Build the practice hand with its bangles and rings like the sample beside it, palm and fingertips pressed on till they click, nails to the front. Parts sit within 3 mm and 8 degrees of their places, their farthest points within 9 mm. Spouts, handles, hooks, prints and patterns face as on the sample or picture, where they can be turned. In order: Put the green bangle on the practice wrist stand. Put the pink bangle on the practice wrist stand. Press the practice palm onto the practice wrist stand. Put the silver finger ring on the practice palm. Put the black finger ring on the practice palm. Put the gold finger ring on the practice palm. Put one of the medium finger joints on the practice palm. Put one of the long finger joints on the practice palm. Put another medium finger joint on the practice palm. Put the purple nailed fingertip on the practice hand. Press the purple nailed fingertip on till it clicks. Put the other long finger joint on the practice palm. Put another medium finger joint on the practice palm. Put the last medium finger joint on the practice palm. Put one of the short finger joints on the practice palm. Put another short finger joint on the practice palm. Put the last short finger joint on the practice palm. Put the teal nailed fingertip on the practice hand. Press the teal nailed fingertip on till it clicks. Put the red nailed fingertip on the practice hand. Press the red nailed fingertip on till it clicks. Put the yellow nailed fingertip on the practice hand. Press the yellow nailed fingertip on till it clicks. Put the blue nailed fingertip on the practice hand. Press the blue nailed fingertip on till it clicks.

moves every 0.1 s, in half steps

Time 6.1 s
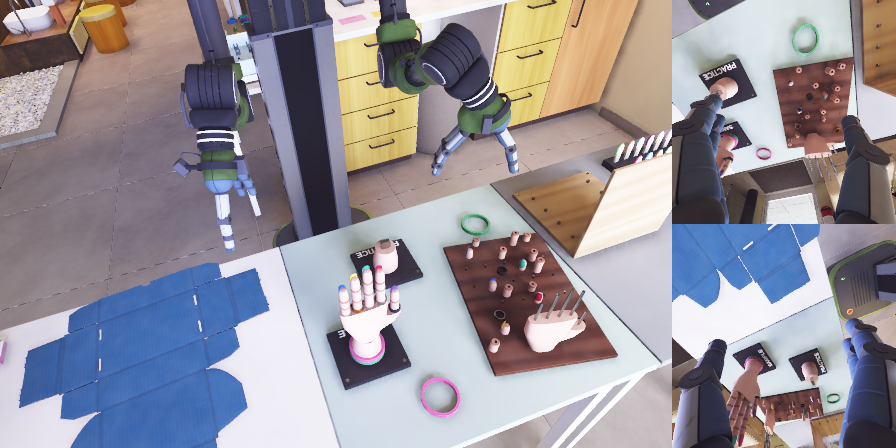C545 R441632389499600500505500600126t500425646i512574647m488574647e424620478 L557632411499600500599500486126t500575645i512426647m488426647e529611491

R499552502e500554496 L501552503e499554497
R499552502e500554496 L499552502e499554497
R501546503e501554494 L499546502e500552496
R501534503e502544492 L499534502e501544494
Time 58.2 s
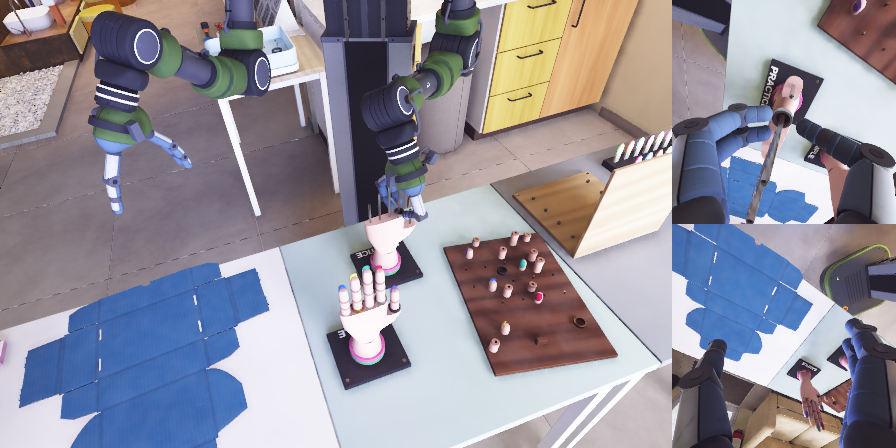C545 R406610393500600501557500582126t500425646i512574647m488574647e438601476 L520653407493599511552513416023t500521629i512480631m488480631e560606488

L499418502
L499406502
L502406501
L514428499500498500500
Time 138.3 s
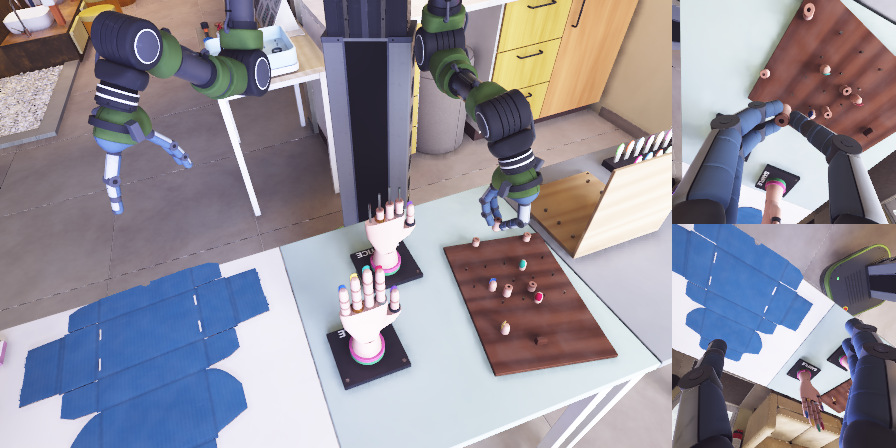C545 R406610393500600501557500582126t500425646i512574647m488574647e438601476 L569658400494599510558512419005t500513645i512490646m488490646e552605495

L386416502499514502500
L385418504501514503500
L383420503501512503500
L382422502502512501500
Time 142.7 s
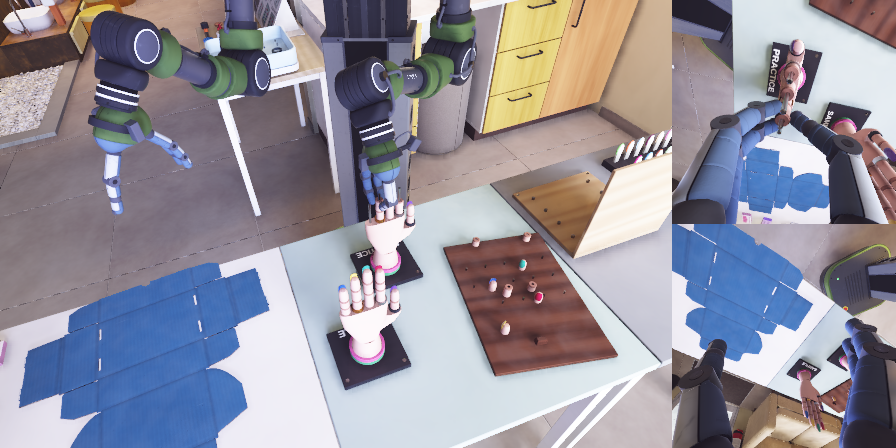C545 R406610393500600501557500582126t500425646i512574647m488574647e438601476 L509641403497600509539510408008t500514645i512489647m488489647e555606480

L501492503t500504500i500496500m500496500
L501474503t500508500i500489500m500490500
L504452500500498500500t500510500i500487500m500488500
L510436499500496500500t500507500i500490500
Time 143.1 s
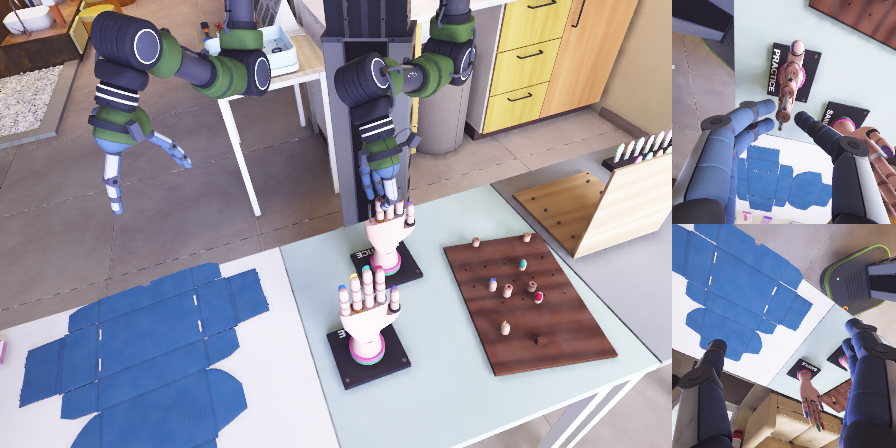C545 R406610393500600501557500582126t500425646i512574647m488574647e438601476 L509638403497600509539510408025t500522645i512480647m488480647e555606479

L527436492500486500500t500504500
L550452485500472500500
L571474476500456500500
L586494470500444500500
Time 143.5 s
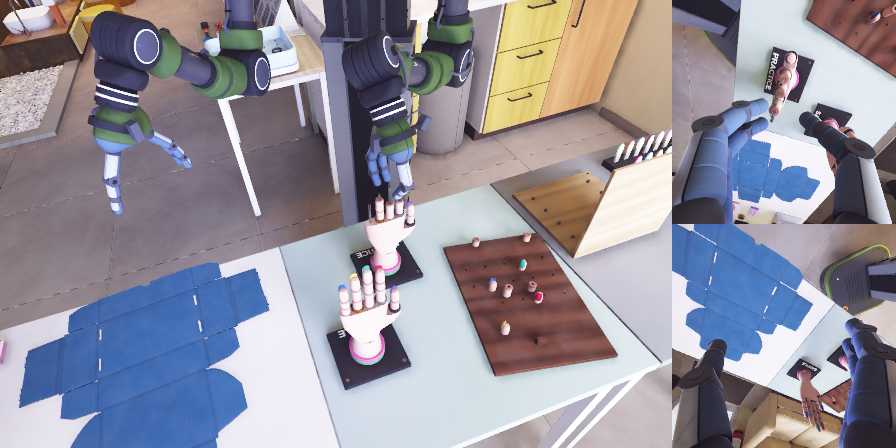C545 R406610393500600501557500582126t500425646i512574647m488574647e438601476 L515630401495599509550510414034t500526645i512475647m488475647e553606477

L591510469500436500500
L591522469500432500500
L591530469500432500500
L588534469500432500500
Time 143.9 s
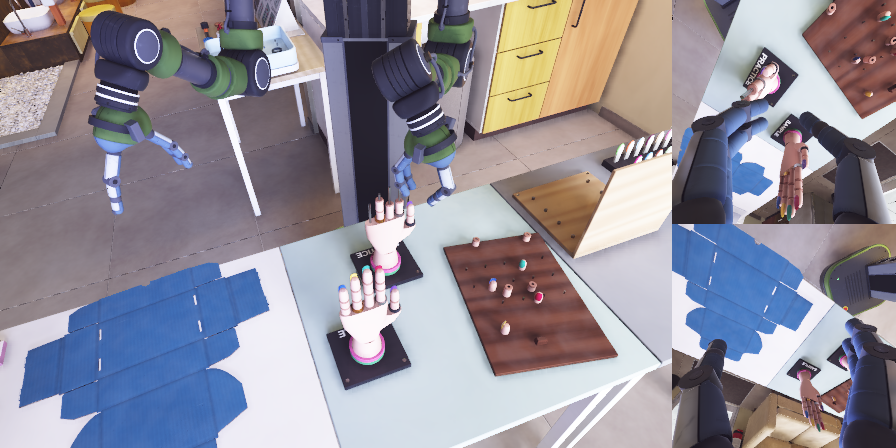C545 R406610393500600501557500582126t500425646i512574647m488574647e438601476 L530633395492599507578511438034t500526645i512475647m488475647e553606476

L586540470500432500500
L585544472500432500500
L583546471500430500500
L582550473500430500500
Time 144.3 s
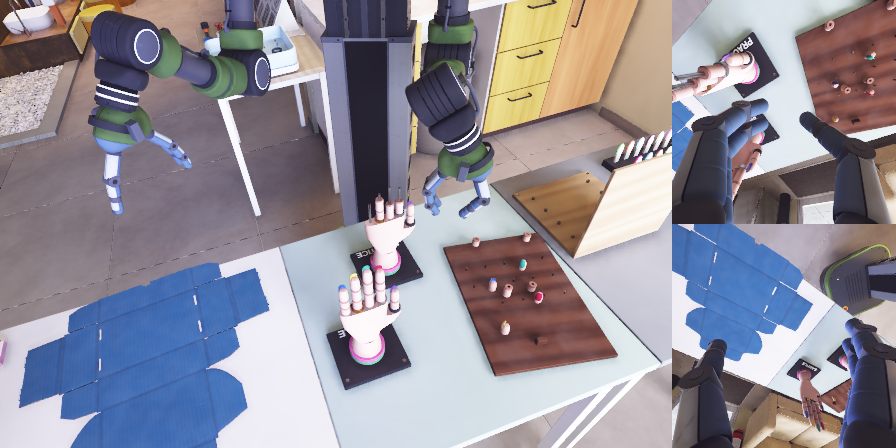C545 R406610393500600501557500582126t500425646i512574647m488574647e438601476 L543640390489599504595512472034t500526645i512475647m488475647e553606474

L580552472498432499500
L578556475499432497500
L576558476501432498500
L573562477500432500500
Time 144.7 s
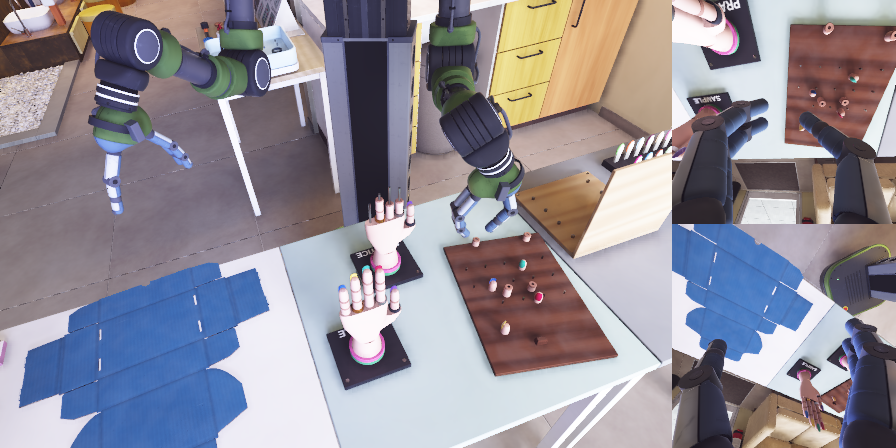C545 R406610393500600501557500582126t500425646i512574647m488574647e438601476 L556649385488599499599512510034t500526645i512475647m488475647e554606469

L568566477500432500500
L566570477498432499500
L562572480498432499500
L556576481498432499500
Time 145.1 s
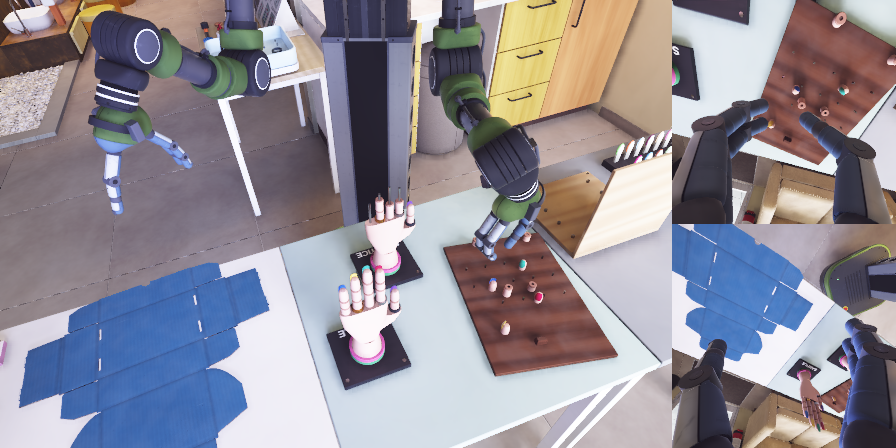C545 R406610393500600501557500582126t500425646i512574647m488574647e438601476 L567660381489599495588512546034t500526645i512475647m488475647e555605463

L550582485500434500500
L541586489500438500500
L532582493500448500500
L520572497498464499500
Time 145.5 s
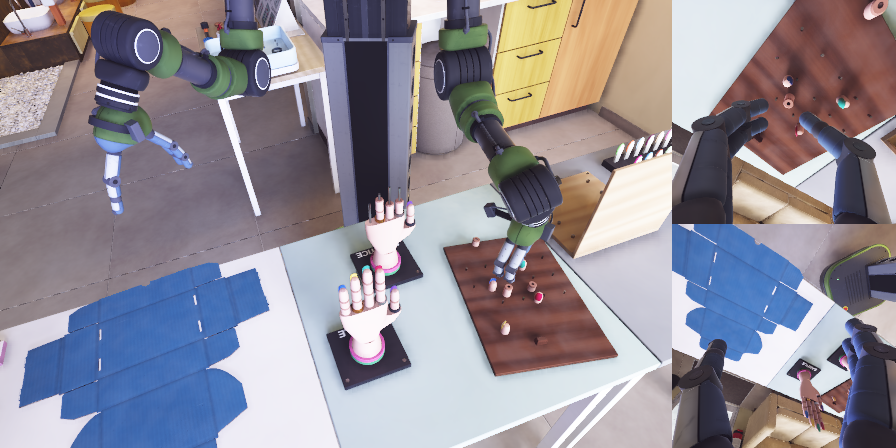C545 R406610393500600501557500582126t500425646i512574647m488574647e438601476 L574674379491599492566512574034t500526645i512475647m488475647e557603456

L510550499498480499500
L503528502
hold
hold
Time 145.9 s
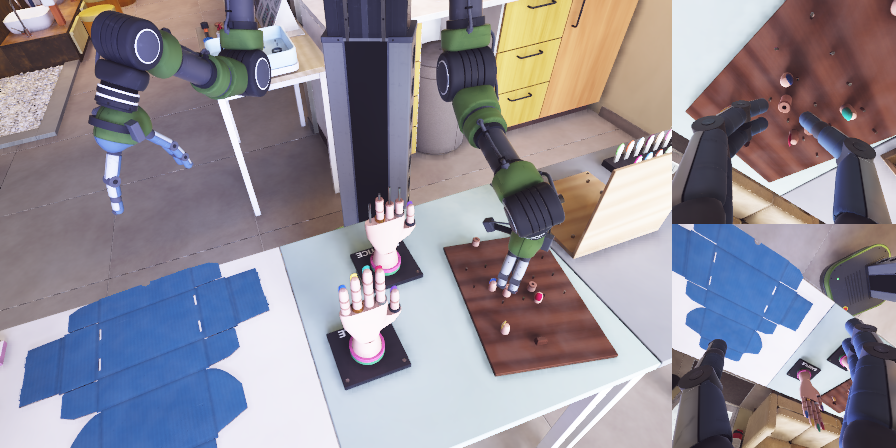C545 R406610393500600501557500582126t500425646i512574647m488574647e438601476 L575680378493599490560512579034t500526645i512475647m488475647e558603453

hold
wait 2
L499508502500496500500t500496500i500505500m500504500
L499518502500492500500i500506500m500505500
L499530502500490500500t500496500i500506500m500505500
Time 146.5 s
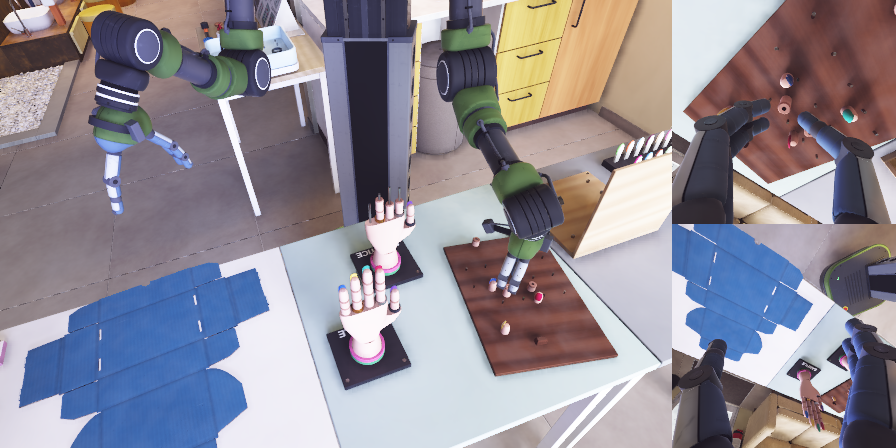C545 R406610393500600501557500582126t500425646i512574647m488574647e438601476 L575682378493599490558512580028t500523645i512478647m488478647e558603453

L500536504500490500500t500496500i500506500m500505500
L500532504500492500500t500496500i500506500m500505500
L500526504t500496500i500506499m500505500
L499514502t500496500i500506499m500505500
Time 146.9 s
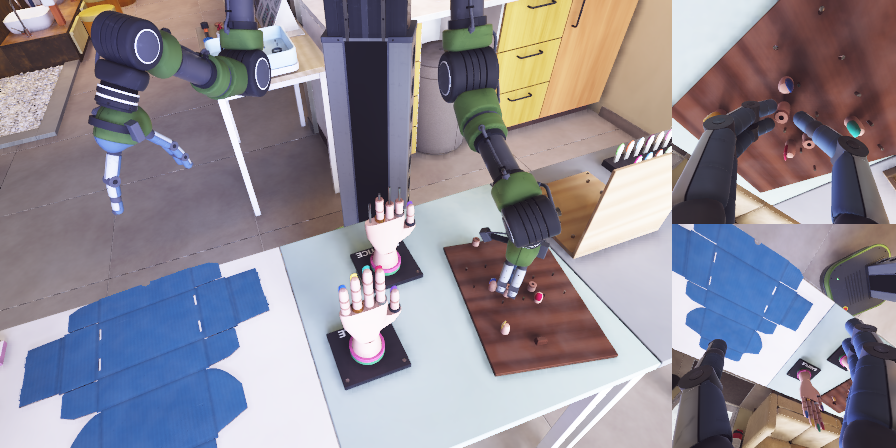C545 R406610393500600501557500582126t500425646i512574647m488574647e438601476 L575687378493599490555512583018t500519645i512485647m488483647e559602451

Lt500496500i500506500m500505500
Lt500496500m500505500
Lt500496500i500505500m500505500
Lt500501500i500506500m500505500
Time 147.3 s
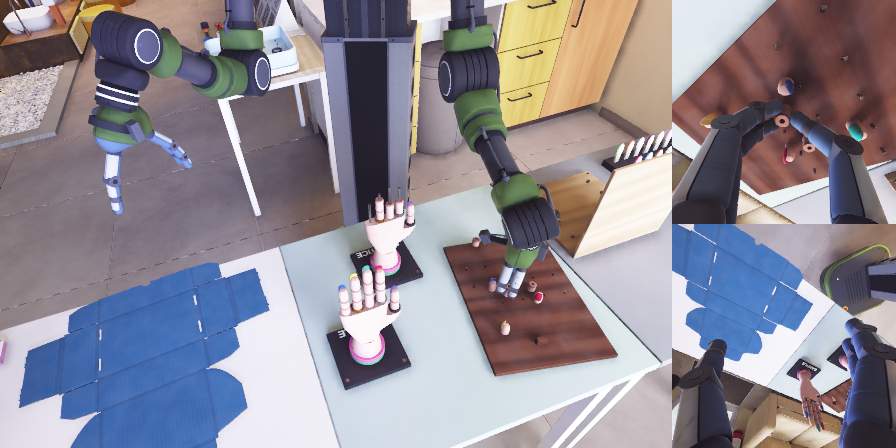C545 R406610393500600501557500582126t500425646i512574647m488574647e438601476 L575688378493599490554512583009t500515645i512490647m488489647e559602451

L501496503t500499499i500502499m500501499
L501484503t500495498i500503498m500503498
L498466503t500489496i500505497m500505497
L485444506500512500500t500488496i500507497m500507498
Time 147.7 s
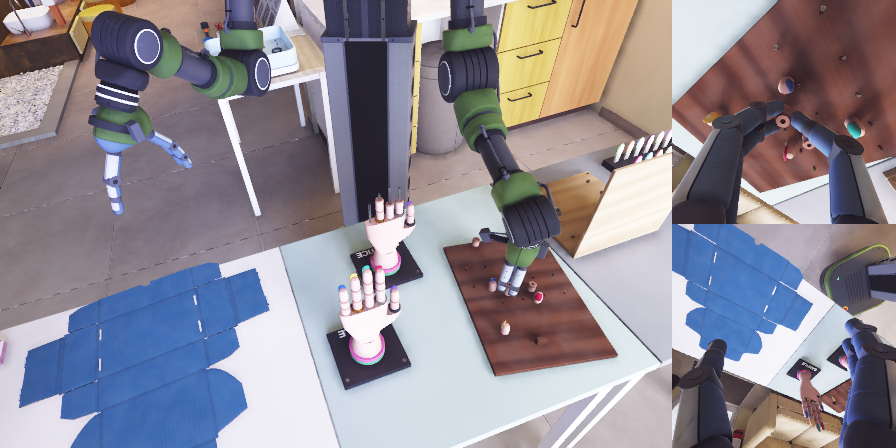C545 R406610393500600501557500582126t500425646i512574647m488574647e438601476 L575687378493599490554512583007t500515645i512491647m488490646e558602451

L470430513500526500500m500507498
L453424517500546500500t500491496m500507497
L444422521500562500500i500508497m500508497
L439424523500574500500
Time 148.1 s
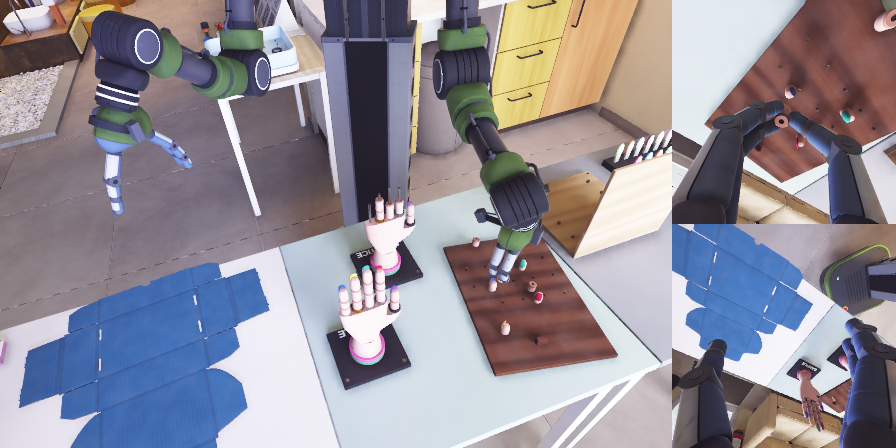C545 R406610393500600501557500582126t500425646i512574647m488574647e438601476 L569675380491599491570512570005t500513644i512491647m488490646e556604458

L436426524500580500500
L436428524500580500500
L434430523500580500500
L434432523500582500500
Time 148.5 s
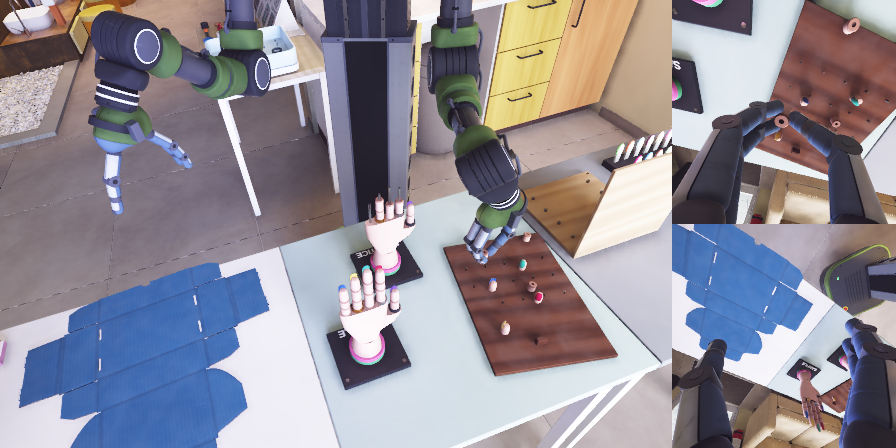C545 R406610393500600501557500582126t500425646i512574647m488574647e438601476 L559663384489599496594512533005t500513644i512491647m488490646e554606467

L433432524500582500500
L433432524500582500500
L432434523500580500500
L432434523500580500500
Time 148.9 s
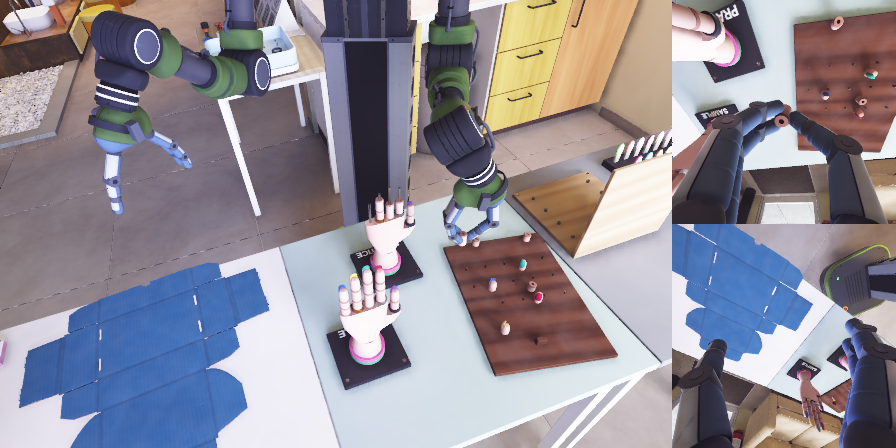C545 R406610393500600501557500582126t500425646i512574647m488574647e438601476 L548652387488599501599512488005t500513644i512491647m488490646e553606473

L429436524502582501500
L429436524502582501500
L429436524501582503500
L428438526499580502500
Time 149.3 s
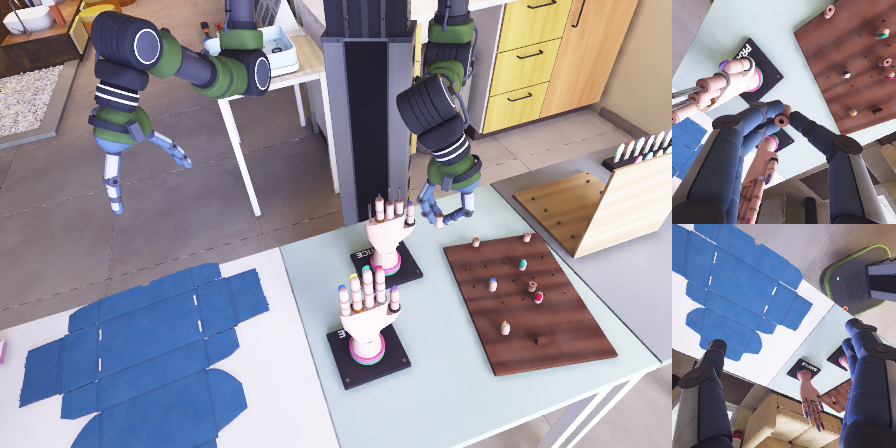C545 R406610393500600501557500582126t500425646i512574647m488574647e438601476 L536642391490599507583512446005t500513644i512491647m488490646e554606476

L428438526499580502500
L428440526500580500500
L426440525500580500500
L425444527500574500500
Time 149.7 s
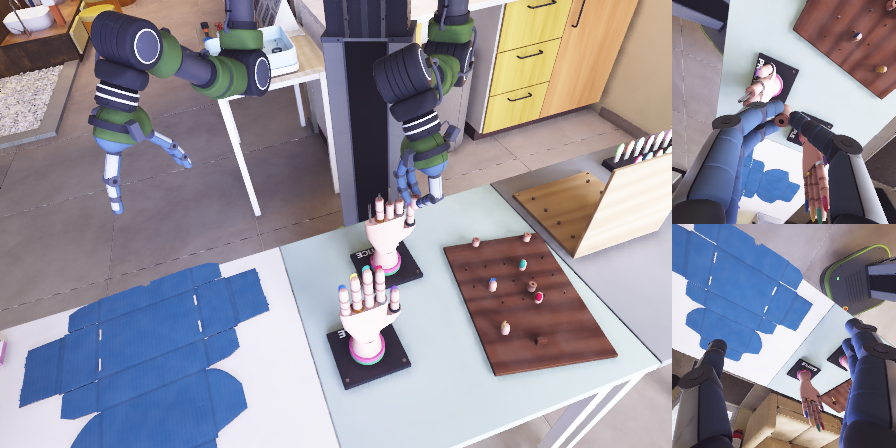C545 R406610393500600501557500582126t500425646i512574647m488574647e438601476 L524632395494599510551512415005t500513644i512491647m488490646e553606476

L425450527499564502500
L439466523501546503500
L453484517501528503500
L473496512
